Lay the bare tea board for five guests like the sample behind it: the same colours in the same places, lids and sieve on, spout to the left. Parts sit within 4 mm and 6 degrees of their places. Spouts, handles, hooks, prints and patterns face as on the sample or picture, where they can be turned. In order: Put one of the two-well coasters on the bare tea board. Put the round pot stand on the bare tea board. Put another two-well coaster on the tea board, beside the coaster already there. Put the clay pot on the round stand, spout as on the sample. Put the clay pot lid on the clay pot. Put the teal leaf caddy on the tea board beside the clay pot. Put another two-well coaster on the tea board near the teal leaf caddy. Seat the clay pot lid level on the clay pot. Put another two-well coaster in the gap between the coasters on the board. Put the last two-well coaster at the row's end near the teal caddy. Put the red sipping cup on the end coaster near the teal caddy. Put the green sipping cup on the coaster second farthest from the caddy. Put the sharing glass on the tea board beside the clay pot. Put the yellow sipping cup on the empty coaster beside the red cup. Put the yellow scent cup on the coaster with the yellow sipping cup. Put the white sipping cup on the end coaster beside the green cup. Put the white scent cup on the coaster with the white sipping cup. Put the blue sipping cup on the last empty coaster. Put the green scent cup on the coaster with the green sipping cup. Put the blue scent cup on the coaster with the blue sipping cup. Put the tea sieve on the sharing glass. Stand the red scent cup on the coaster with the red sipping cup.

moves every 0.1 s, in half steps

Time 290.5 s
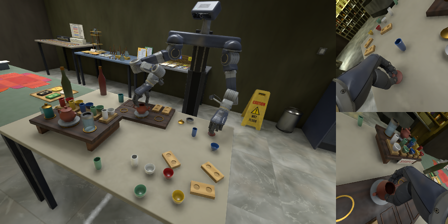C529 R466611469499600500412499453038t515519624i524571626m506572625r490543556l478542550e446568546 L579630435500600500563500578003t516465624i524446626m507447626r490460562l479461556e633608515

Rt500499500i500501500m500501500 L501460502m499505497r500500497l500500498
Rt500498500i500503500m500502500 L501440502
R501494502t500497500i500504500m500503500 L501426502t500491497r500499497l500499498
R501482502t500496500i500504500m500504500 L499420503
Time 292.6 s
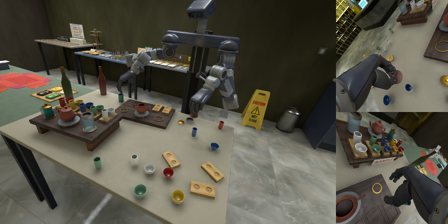C529 R436595484500600501403500474052t515514625i524580626m506580626r490540566l479539559e433561559 L538595426500600500579500562003t516465624i524447625m506447625r490457556l478458550e611596473

B527485429
B526486431
B524487436
B522489444
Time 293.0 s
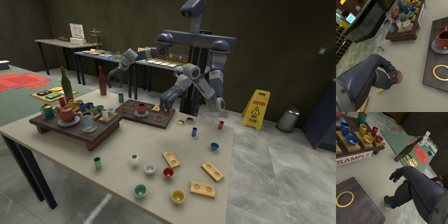C529 R413595504500600500400500494052t515514625i524580626m506580626r490540566l479539559e426561578 L501595425500600500590500544003t516465624i524447625m506447625r490457556l478458550e581596456

B518491454
B513493467
L505498502501500502500 B507496481
hold
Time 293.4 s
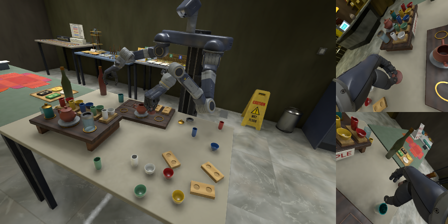C529 R405596513500600500400500503052t515514625i524580626m506580626r490540566l479539559e424561588 L485595428500600500593500536003t516465624i524447625m506447625r490457556l478458550e565596450

hold
hold
Lt499491497i498504499
hold
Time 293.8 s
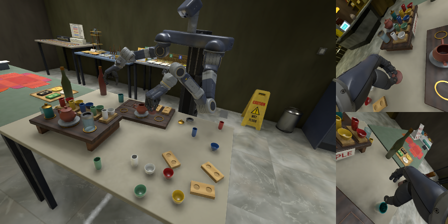C529 R406595513500600500400500503052t515514625i524580626m506580626r490540566l479539559e424561588 L486594428500600500593500536004t515465624i524446626m506447625r490457556l478458550e565596450

L500500500
hold
hold
R513510510t500498500i500502500m500502500 L494500522500502500500
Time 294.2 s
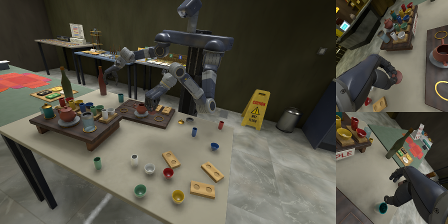C529 R406595513500600500400500503052t515514625i524580626m506580626r490540566l479539559e424561588 L486594428500600500593500536004t515465624i523446626m506447625r490457556l478458550e565596450

R518522519500496500500t500496500i500504500m500504500 L483504543500504500500
R522530524500486500500t500496500 L472506565500508500500
R523532525498478501500 L464506579500514500500
R525532527498474501500 L462508584500516500500
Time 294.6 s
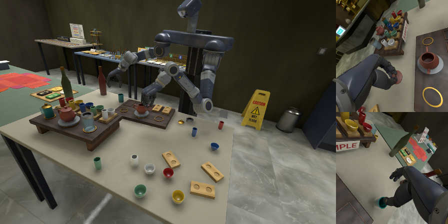C529 R410602518499600500400499491059t515510625i524584626m506584626r490540566l479539559e429565596 L479596443500600500596500528004t515465624i523446626m506447625r490457556l478458550e561597453

R527532526500472500500 L462508584500516500500
R527532524500474500500e536500554 L463510581500518500500
R524532523500476500500 L464510579501516502500
R521528520500478500500 L470512570501514502500
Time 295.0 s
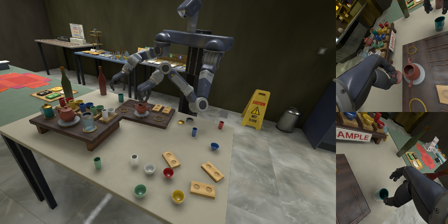C529 R415610523499600500404499472059t515510625i524584626m506584626r490540566l479539559e437566609 L470599461500600500599500516004t515465624i523446626m506447625r490457556l478458550e555598456

R517524515499482498500 L474512560500512500500
R512522508500488500500 L483514543500508500500
R509520505500494500500 L491516525501504502500
R505510502 L498510512501502502500e502502499
